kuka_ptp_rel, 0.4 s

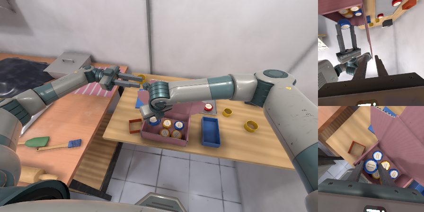R joints 78 8 -98 110 -120 79 70, 504 110 120, 22 16 -96, 58 -81 0, 55. L joints 49 52 -60 82 -20 69 79, 601 196 267, -6 -100 0, 100 -6 6, 30. Torso joints 846. Base. Head 10 51. Camera 131 16 705, 62 11 -78, 17 -98 0

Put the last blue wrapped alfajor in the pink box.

R: PTP_REL {A1 -1.06, A2 -0.11, A3 -0.73, A4 -0.61, A5 -1.21, A6 -0.43, A7 0.41}
R: GRIP(52.3)
L: PTP_REL {A1 -0.04, A2 0.05, A3 0.01, A4 0.10, A5 0.01, A6 -0.05, A7 0.00}
